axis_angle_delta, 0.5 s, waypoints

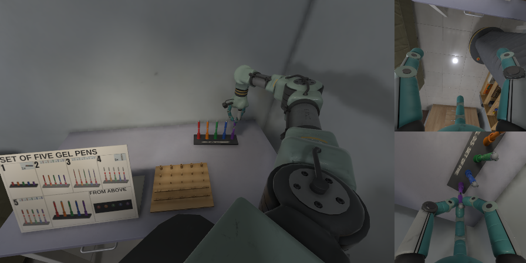R 407 -673 155, -1 1 -100, 71 -71 -2, 6, tips 0 -12 146, 12 6 146, -7 3 145. L 359 269 369, 0 0 -100, 0 -100 0, 142, tips 0 82 147, 71 -41 147, -71 -41 147. Base. Head -45 42. Camera 83 -58 668, 52 -52 -67, -71 -71 0

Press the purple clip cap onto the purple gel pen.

right position: 0.0 -0.1 -1.9; rotation: 0.57 -0.75 -0.35 0.1; gripper: 0.0; thumb: 0.0 1.0 -0.5; index: -1.4 -0.9 -0.8; middle: 0.7 -0.4 -0.3
left position: 0.0 -0.1 0.0; rotation: 0.75 0.66 0.00 0.1
base: 0.0 0.0 0.0
